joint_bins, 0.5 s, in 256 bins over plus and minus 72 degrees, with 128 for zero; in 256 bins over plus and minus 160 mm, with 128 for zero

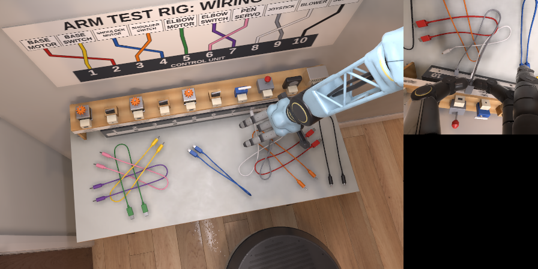R joints 5 46 5 123 -17 0 -81, 634 16 159, 20 6 -98, -13 99 4, 10, tips 0 -18 158, 30 107 171, 0 15 161, -30 95 177. Torso joints 765. Base. Camera 362 338 1157, 28 -8 -96, -27 -96 0

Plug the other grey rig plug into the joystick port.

130 133 129 120 129 132 130 0 128 124 130 128 128 128 128 133 132 128 127 129 128 128 128 128
